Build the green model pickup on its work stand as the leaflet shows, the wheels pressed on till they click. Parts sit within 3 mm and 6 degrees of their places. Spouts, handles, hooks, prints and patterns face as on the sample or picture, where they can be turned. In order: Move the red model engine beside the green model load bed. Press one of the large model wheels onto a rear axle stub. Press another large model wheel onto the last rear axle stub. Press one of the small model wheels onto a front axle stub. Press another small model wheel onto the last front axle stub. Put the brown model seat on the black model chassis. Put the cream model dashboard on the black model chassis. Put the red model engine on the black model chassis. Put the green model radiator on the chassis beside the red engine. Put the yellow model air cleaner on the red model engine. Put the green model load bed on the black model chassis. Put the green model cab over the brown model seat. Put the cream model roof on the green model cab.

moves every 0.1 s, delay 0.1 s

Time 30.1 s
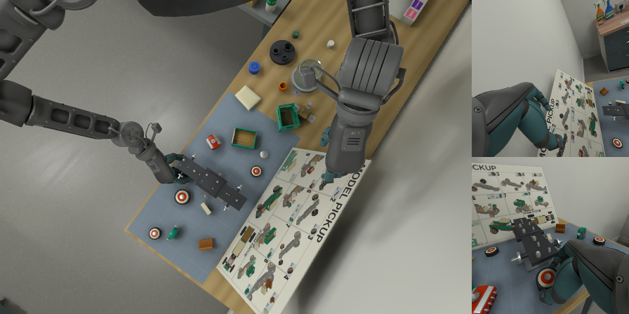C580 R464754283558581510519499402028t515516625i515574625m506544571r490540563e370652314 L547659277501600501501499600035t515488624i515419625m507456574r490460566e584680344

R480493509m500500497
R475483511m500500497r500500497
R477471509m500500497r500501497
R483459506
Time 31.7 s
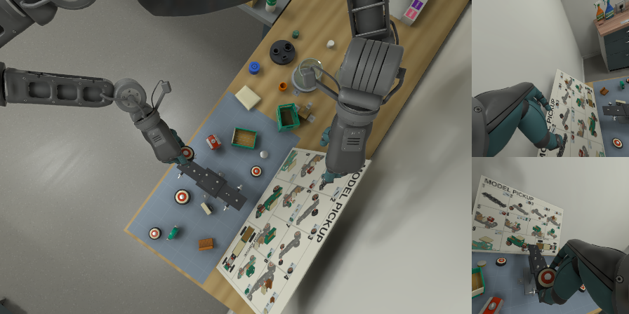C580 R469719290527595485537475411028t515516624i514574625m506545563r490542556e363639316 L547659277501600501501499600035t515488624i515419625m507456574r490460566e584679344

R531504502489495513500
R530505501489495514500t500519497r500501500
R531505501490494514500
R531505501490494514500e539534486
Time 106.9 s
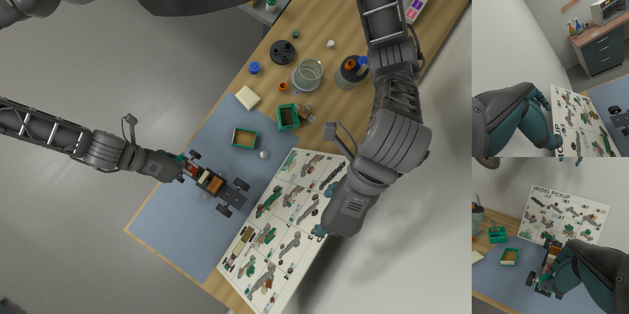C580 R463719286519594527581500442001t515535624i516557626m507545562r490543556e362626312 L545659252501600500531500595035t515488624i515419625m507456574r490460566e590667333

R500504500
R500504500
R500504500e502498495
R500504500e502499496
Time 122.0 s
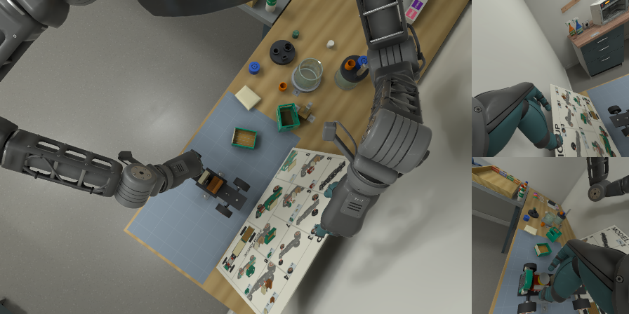C580 R471718281500600500586500551040t515508625i515584626m506543574r490540566e376633294 L545659252501600500531499595035t515488624i515419625m507456574r490460566e590668333

R507481505500492503500t500496499
R519488514501488505500t500499500
R528499522502484507500
R532509525503482507500
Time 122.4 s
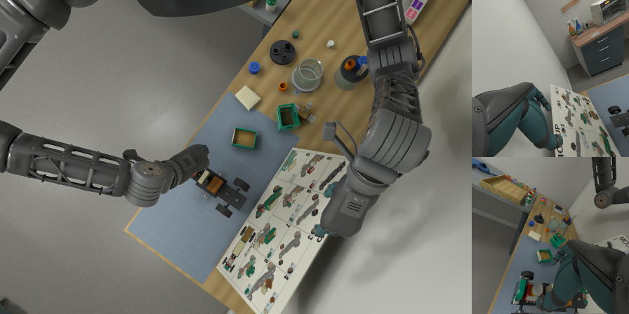C580 R476713285495600500579504562047t515504624i515589625m506543574r490540566e379632291 L545659252501600500531499595035t515488624i515419625m507456574r490460566e590668333

R533517526504482507500
R533520526504483507500e554517474
R532521525504483507500e556517479
R531522524504483506500e558519485
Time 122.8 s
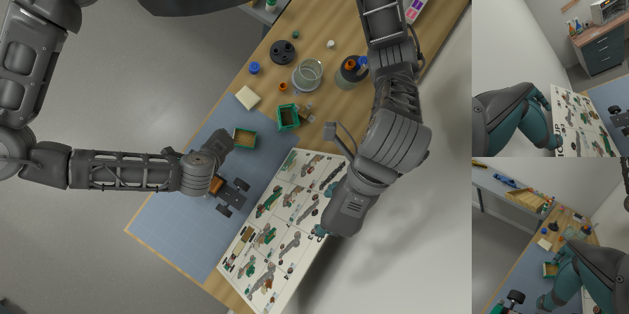C580 R489720296484599503559508580047t515504625i515589625m506543574r490540566e399639279 L545659252501600500531499595035t515488624i515419625m507456574r490460566e590667333

R531524525505483506500e559521491
R530525525506483506500e560522497
R527527521506483506500
R522530517506484505500
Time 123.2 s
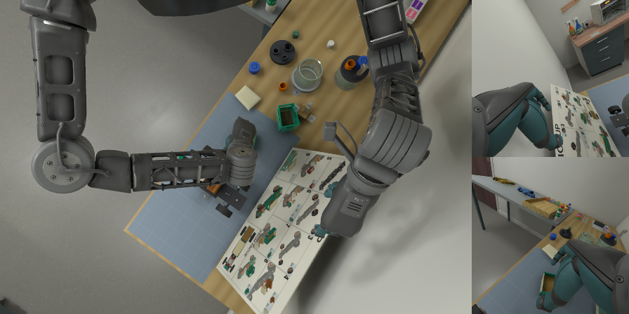C580 R502730306473596505537505593047t515504625i515589625m506543574r490540566e424647274 L545659252501600500531499595035t515488624i515419625m507456574r490460566e590667333

R515531511505487504500
R507528506503491503500
R502520501501495502500
R500509500
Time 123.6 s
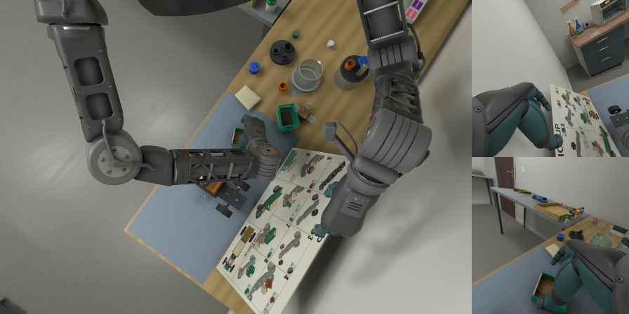C580 R507742310466594506520500598047t515504625i515589625m506543574r490540566e442657279 L545659252501600500531499595035t515488624i515419625m507456574r490460566e590667333

hold
hold
R499507500
R499514500
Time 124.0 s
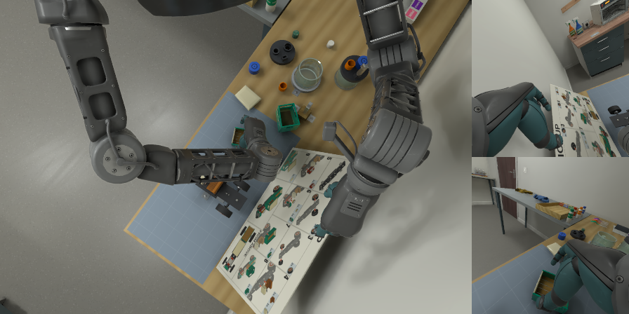C580 R507744310466594506519501598047t515504625i515589625m506543574r490540566e444658280 L545659252501600500531500595035t515488624i515419625m507456574r490460566e590667333

R500516500
R500513500e505503503
R500508500
hold
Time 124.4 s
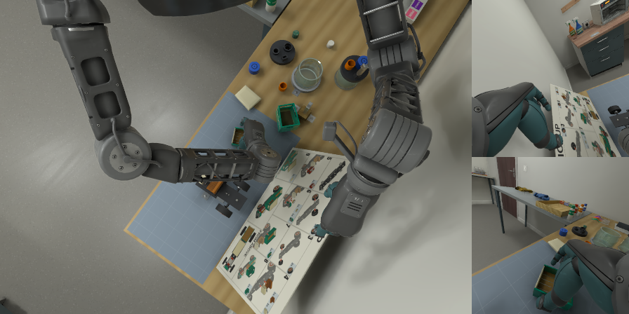C580 R506750310466594506519501598047t515504625i515589625m506543574r490540566e446660282 L545659252501600500531499595035t515488624i515419625m507456574r490460566e590667333

hold
hold
Rt500505500i500492501
Rt500511500i500486501
Rt500511500i500487500
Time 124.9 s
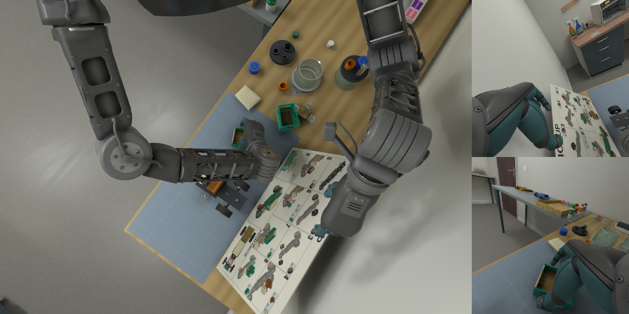C580 R507750310466594506519501598043t515506625i515586625m506543574r490540566e446660282 L545659252501600500531499595035t515488624i515419625m507456574r490460566e590667333

Rt500510500i500491500
Rt500503500i501495499
Rt501514499i502485498m500500498r500500497
Rt502524496i503475495m500500497
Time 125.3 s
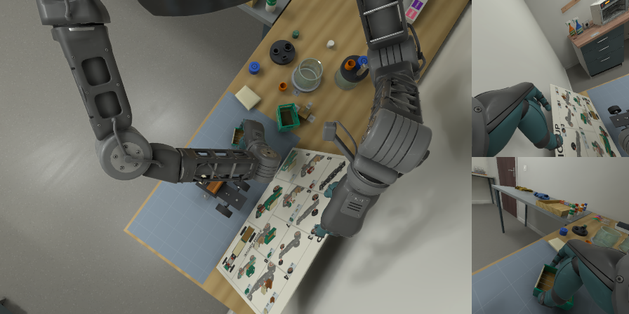C580 R507750310466594506519501598035t515511625i515579625m506544574r490541566e446660282 L545659252501600500531499595035t515488624i515419625m507456574r490460566e590667333

Rt502528495i503473494r500500497
R500498500t502529494i503472493m500500497r500500497
R500488500i503471493m500500497r500500497
R500475499m500500497
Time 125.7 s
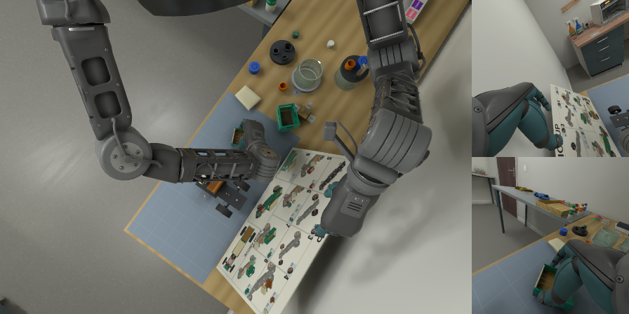C580 R507749310466594506519501598034t515513625i515579625m506544570r490541562e446660282 L545659252501600500531499595035t515488624i515419625m507456574r490460566e590667333

R500461499m500500497r500500497
R500453499499501499500e486477485
R500454499498505499500m500500497r500501497e483475485
R499461498497509499500e481478488
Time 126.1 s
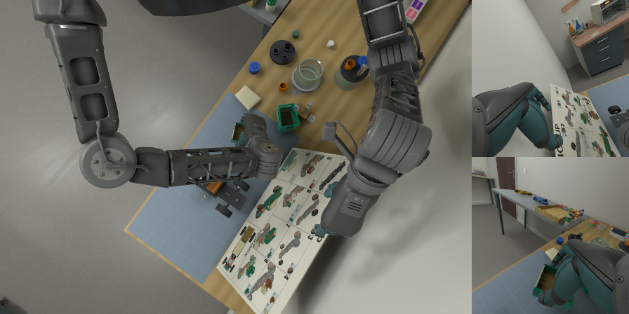C580 R507732310468594505521502598034t515512624i515578625m506544567r490541559e441654277 L545659252501600500531500595035t515488624i515419625m507456574r490460566e590667333

R499473498495513499500m500500497r500501498
R500483498494516498500
R500489498494517498500
R499491497494518498500m500501499r500501499
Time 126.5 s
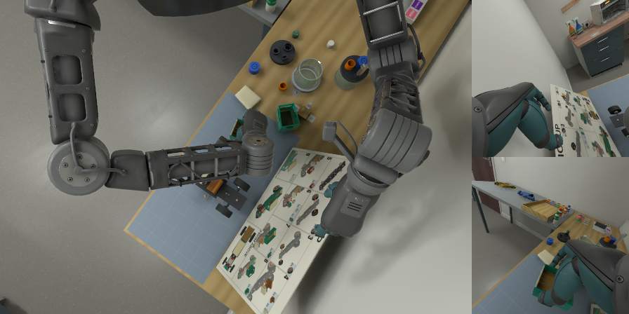C580 R507722309471596504540508591034t515512624i515578625m506544564r490542557e432646273 L545659252501600500531500595035t515488624i515419625m507456574r490460566e590667333

R499491496494518497500
R499491495494517497500
R499491495494517497500
R499492494494518497500e481487499
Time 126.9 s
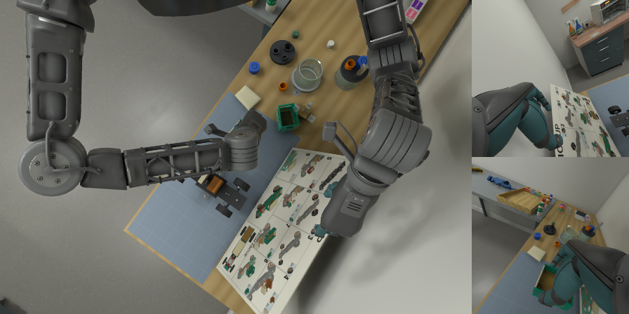C580 R506718307475597502562514577034t515512624i515578625m506545563r490543556e423642272 L545659252501600500531500595035t515488624i515419625m507456574r490460566e590667333

R499493493495518497500e482489500
R499493492495517497500
R499493492495518497500
R499494492495518497500
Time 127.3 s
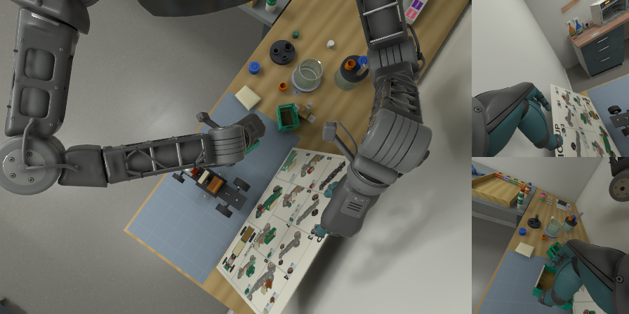C580 R506715304480598500583516554034t515513624i515578625m506545563r490543556e413638273 L545659252501600500531499595035t515488624i515419625m507456574r490460566e590668333

R499495491495518497500
R499496491495518497500
R499496491496518496500
R500496491496518496500
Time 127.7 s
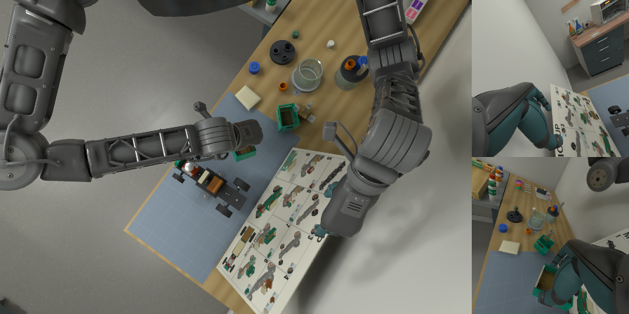C580 R506713300485599498595515529034t515513624i515578625m506545563r490543556e406637275 L545659252501600500531499595035t515488624i515419625m507456574r490460566e590668333

R499496490496518496500
R499497491496518497500
R499497491497518497500e490506507
R500497490497518496500e490506507
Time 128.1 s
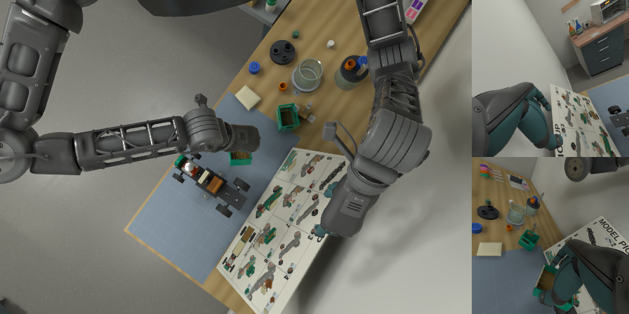C580 R506712296489599496599511505034t515513624i515578625m506545563r490543556e401639278 L545659252501600500531499595035t515488624i515419625m507456574r490460566e590668333

R499497490497518496500e490508508
R498498490497518496500e491509508
R499498491497518496500
R500498490497518496500
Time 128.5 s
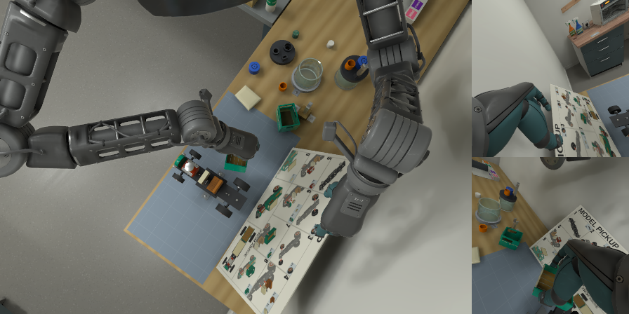C580 R505711292494600494598505479034t515512624i515578625m506545563r490543556e397642281 L545659252501600500531499595035t515488624i515419625m507456574r490460566e590667333

R500498490498518495500
R499499490498518495500
R498499491498518496500
R499499491498518496500
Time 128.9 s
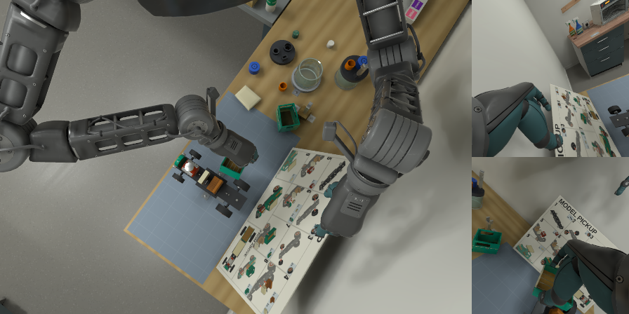C580 R505710287499600492588497453034t515512624i515578625m506545563r490543556e395648284 L545659252501600500531499595035t515488624i515419625m507456574r490460566e590667333

R500499490499518495500
R500499490499518495500e503510504
R499499490499518495500e504509503
R499499490499518495500e505510504
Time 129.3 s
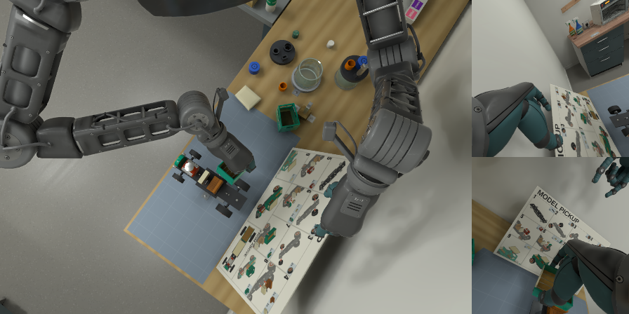C580 R505710283504599491572491432034t515512624i515578625m506545563r490543556e395652287 L545659252501600500531499595035t515488624i515419625m507456574r490460566e590667333

R499499490500518495500
R499499490500518495500
R499500490500518495500
R499500491500518495500
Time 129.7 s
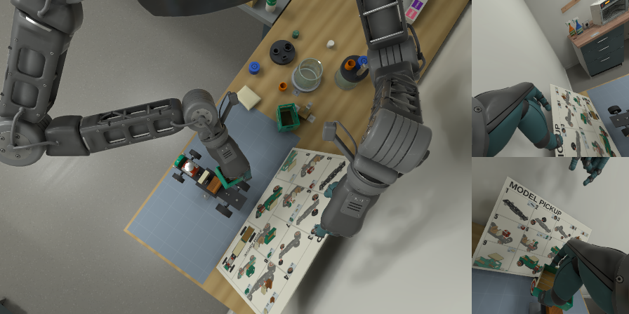C580 R505709279509599489551486415034t515512624i515578625m506545563r490543556e397657289 L545659252501600500531499595035t515488624i515419625m507456574r490460566e590667333

R500499490500518495500t501528494
R499500490501518495500e510509501
R499500490501518495500
R499500490501518495500
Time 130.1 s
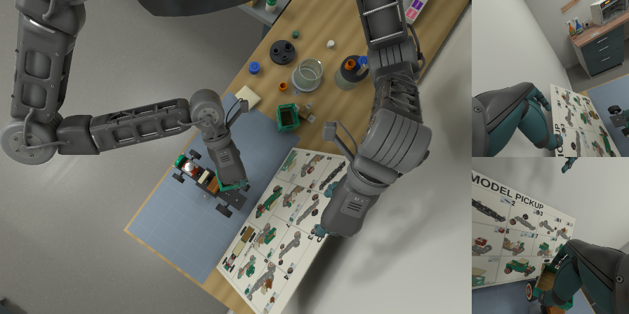C580 R504709274514598487525484405034t515512624i515578625m506545563r490543556e400662290 L545659252501600500531499595035t515488624i515419625m507456574r490460566e590668333

R500500491501518494500
R499500490502518494500
R499500490502517495500
R499500490502517495500e511507502
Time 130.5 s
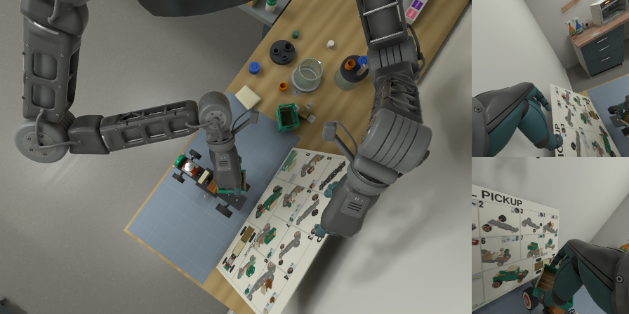C580 R504709270519597485498485401034t515512624i515578625m506545563r490543556e404666292 L545659252501600500531499595035t515488624i515419625m507456574r490460566e590668333

R500500490502518494500
R499501490502518494500
R499502490503517494500
R499501490503517494500
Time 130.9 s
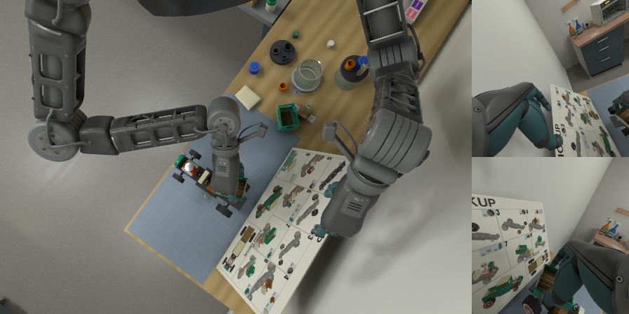C580 R504709266523596483472490405034t515512624i515578625m506545563r490543556e408670293 L545659252501600500531499595035t515488624i515419625m507456574r490460566e590667333

R499501490503517494500
R499504490503517494500e510507503
R500516489502513495500e507506504
R500526489501508497500e504506505
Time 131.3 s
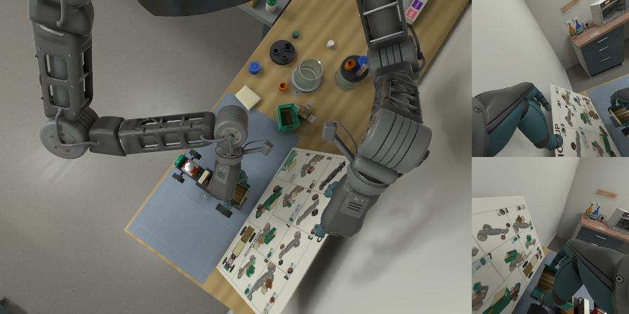C580 R504711261528594481448498414034t515512624i515578625m506545563r490543556e412674296 L545659252501600500531499595035t515488624i515419625m507456574r490460566e590667333

R499521494
hold
R500500499500500500500
hold
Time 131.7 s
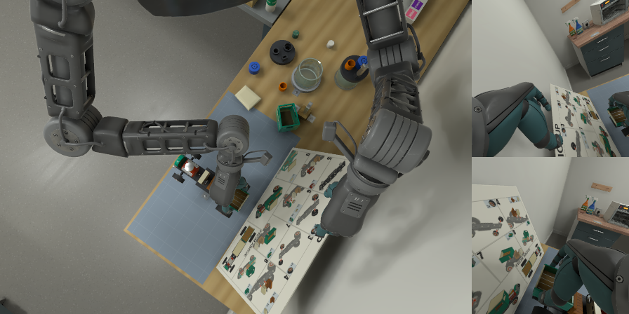C580 R504718259528594480445499417034t515512624i515578625m506545563r490543556e413675297 L545659252501600500531499595035t515488624i515419625m507456574r490460566e590667333

R500501500
R500509500
R500516499501501500500
R500512499
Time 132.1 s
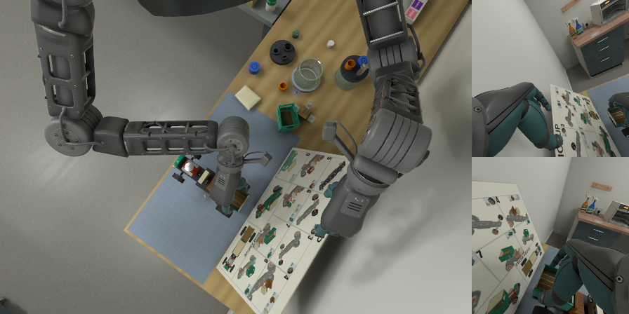C580 R504720259528594481444500417034t515512624i515578625m506545563r490543556e413676297 L545659252501600500531499595035t515488624i515419625m507456574r490460566e590667333

hold
hold
R500500500
hold
hold
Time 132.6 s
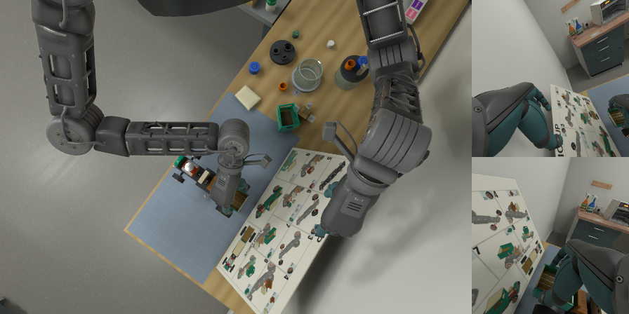C580 R504722259528594481444500417034t515512624i515578625m506545563r490543556e414676298 L545659252501600500531499595035t515488624i515419625m507456574r490460566e590667333

R500503500501500501500
R501506499502500502500
R501506499501500502500
R501504499
R500503500
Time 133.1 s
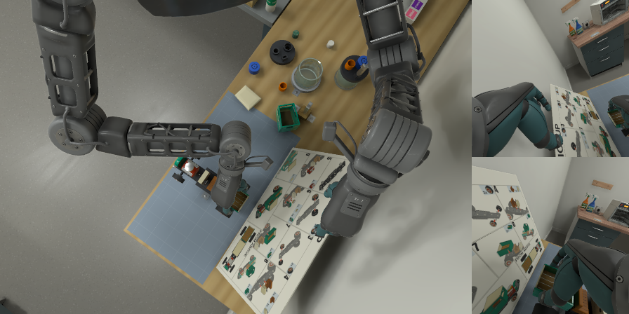C580 R504724258526595483444500417034t515512624i515578625m506545563r490543556e415677298 L545659252501600500531499595035t515488624i515419625m507456574r490460566e590667333

R500503500
R500504500
R500504500
R500505501
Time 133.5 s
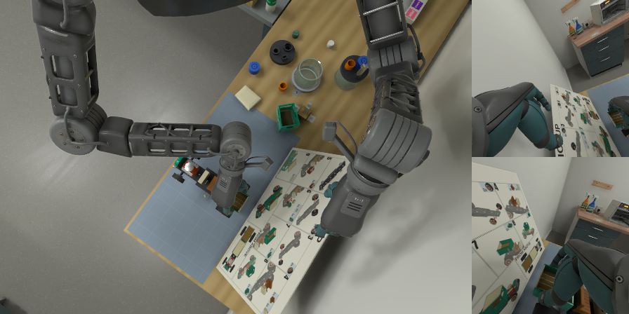C580 R504726258526595482444500417034t515512624i515578625m506545563r490543556e415677299 L545659252501600500531499595035t515488624i515419625m507456574r490460566e590667333

R499505502
R499507503
R498508503
hold
